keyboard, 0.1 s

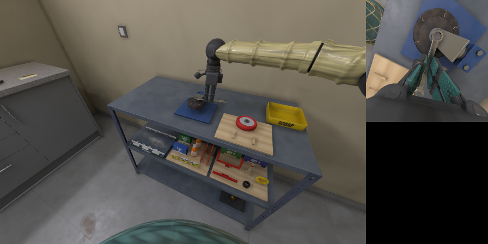R 139 358 628, 0 100 0, 19 0 98, 13. Camera 467, 0 64 77, 100 0 0

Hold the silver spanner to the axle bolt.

> r2 x12
